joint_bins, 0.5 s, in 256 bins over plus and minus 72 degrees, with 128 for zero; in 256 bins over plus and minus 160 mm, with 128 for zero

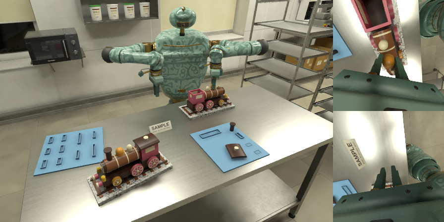R joints 113 48 -95 120 -117 109 107, 435 -193 149, 0 -1 -100, -94 -34 0, 16. L joints 116 46 -95 131 135 -106 18, 379 163 156, -1 0 -100, -99 17 1, 31. Torso joints 255. Base. Camera 1574 -209 719, -85 6 -52, 7 100 -1

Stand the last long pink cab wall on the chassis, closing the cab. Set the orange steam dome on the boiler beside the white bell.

128 128 128 128 128 128 128 38 126 128 127 129 125 129 128 62 128 128 128 128
